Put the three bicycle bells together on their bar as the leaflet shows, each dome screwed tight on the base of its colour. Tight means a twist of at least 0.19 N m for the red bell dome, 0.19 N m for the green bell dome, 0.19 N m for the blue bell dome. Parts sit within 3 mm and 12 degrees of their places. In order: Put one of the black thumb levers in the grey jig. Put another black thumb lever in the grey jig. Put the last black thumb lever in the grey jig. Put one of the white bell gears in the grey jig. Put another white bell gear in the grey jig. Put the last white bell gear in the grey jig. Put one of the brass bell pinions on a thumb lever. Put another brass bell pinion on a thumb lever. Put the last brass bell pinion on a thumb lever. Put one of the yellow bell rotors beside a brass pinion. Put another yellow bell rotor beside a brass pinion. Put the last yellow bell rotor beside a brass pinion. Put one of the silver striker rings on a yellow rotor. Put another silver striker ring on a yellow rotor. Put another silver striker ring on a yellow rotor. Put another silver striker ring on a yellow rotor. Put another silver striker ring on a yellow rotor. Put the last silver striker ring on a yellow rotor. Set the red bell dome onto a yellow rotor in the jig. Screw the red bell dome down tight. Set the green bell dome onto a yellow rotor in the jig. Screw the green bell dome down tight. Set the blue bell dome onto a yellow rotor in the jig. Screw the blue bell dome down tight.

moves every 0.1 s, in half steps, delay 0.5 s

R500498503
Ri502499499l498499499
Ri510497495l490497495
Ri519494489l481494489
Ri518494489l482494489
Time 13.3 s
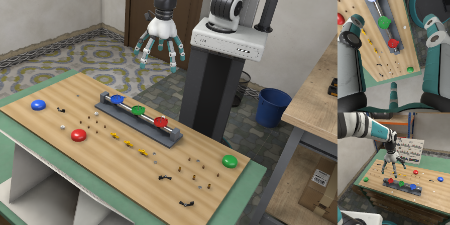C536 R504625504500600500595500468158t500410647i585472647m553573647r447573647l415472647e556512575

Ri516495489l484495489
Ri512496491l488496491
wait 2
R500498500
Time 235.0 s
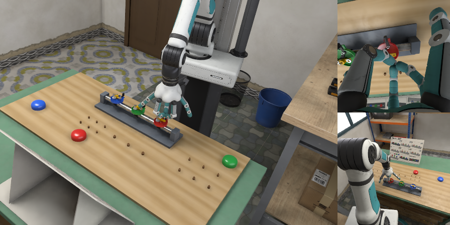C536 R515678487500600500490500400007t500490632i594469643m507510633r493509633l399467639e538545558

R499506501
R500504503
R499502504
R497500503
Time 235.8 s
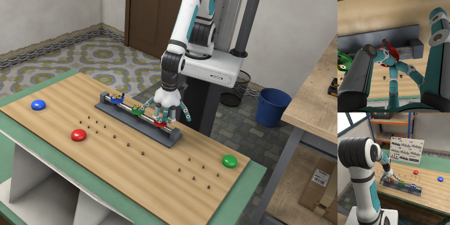C536 R515683487500600500490500400007t500490632i594469643m507510633r493509633l399467639e537547554

R501498501
R503498503
R502500504
R500500506
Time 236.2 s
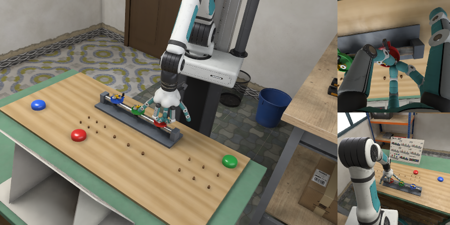C536 R515683487500600500490500400007t500490632i594469643m507510633r493509633l399467639e537547554

hold
R496498504
hold
R496498502
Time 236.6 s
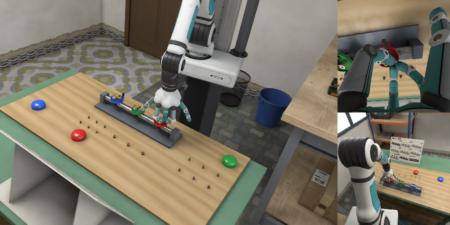C536 R515683487500600500490500400007t500490632i594469643m507510633r493509633l399467639e537547554

R499500501
R500500500
hold
hold
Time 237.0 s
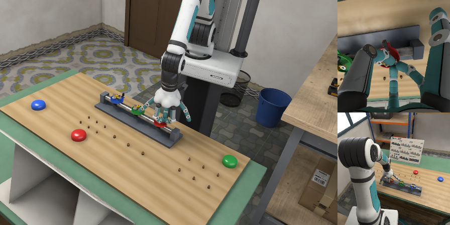C536 R515683487500600500490500400007t500490632i594469643m507510633r493509633l399467639e537547554

R500498503
hold
hold
Ri499500500m497499499r504498497
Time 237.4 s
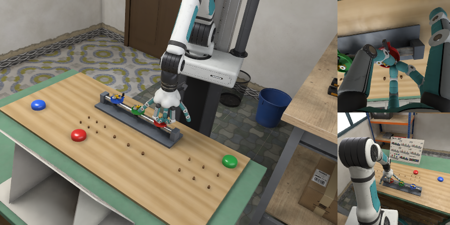C536 R515683487500600500490500400007t500490632i594469643m507510633r493509633l399467639e537547554

R500500503
R500502503
R500502503m498497498r503497497
hold
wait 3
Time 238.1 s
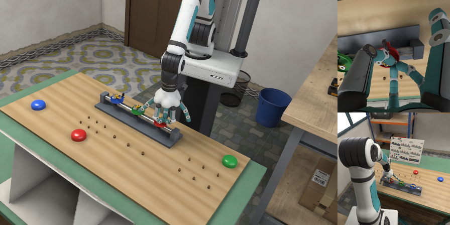C536 R515684487500600500490500400007t500490632i593470643m507510633r494510633l399467639e537547554

hold
Rt500502499m499498499r502498498
Rt500501500m500499500r501500500
Rt500499500m500501500r500501500
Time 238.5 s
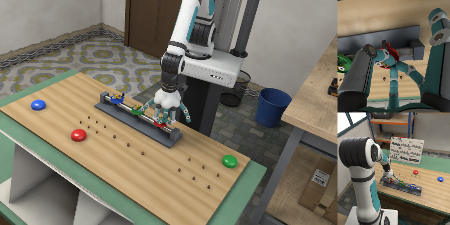C536 R515684487500600500490500400007t500490632i593470643m507510633r494510633l399467639e537547554

Rm500501500r499501500
Rt500498500m501502500
Rt500496500i509497494m501502500r498502500l495498496
Ri512496492l493498495
